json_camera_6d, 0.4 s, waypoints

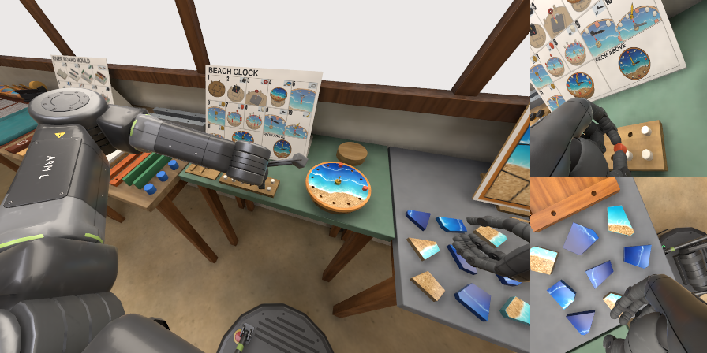R 406 105 345, -2 -19 98, 9 98 19, 20, tips 15 30 125, 21 65 125, 4 65 125, -13 65 121, -27 67 109. L -10 14 549, 6 62 78, 7 78 -62, 1, tips 17 -34 106, 19 -57 108, 7 -44 64, -10 -42 57, -22 -41 52. Base. Camera 1255, -6 -66 -75
{"right": {"position": [0.406, 0.105, 0.345], "rotation": [0.996, -0.094, -0.002, 0.092, 0.978, 0.190], "gripper": 0.020, "thumb": [0.015, 0.030, 0.125], "index": [0.021, 0.065, 0.125], "middle": [0.004, 0.065, 0.125], "ring": [-0.013, 0.065, 0.121], "little": [-0.027, 0.067, 0.109]}, "left": {"position": [-0.010, 0.014, 0.549], "rotation": [0.995, -0.095, -0.006, 0.071, 0.780, -0.622], "gripper": 0.001, "thumb": [0.017, -0.034, 0.106], "index": [0.019, -0.057, 0.108], "middle": [0.007, -0.044, 0.064], "ring": [-0.010, -0.042, 0.057], "little": [-0.022, -0.041, 0.052]}, "base": [0.000, 0.000, 0.000]}

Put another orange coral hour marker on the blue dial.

{"right": {"position": [0.407, 0.106, 0.346], "rotation": [0.996, -0.093, -0.001, 0.092, 0.978, 0.190], "gripper": 0.021, "thumb": [0.015, 0.029, 0.125], "index": [0.021, 0.065, 0.125], "middle": [0.005, 0.065, 0.125], "ring": [-0.013, 0.065, 0.121], "little": [-0.027, 0.067, 0.109]}, "left": {"position": [0.125, 0.038, 0.488], "rotation": [0.995, -0.100, 0.001, 0.079, 0.777, -0.624], "gripper": 0.000, "thumb": [0.018, -0.038, 0.105], "index": [0.019, -0.054, 0.107], "middle": [0.007, -0.044, 0.064], "ring": [-0.011, -0.042, 0.057], "little": [-0.021, -0.041, 0.052]}, "base": [0.000, 0.000, 0.000]}
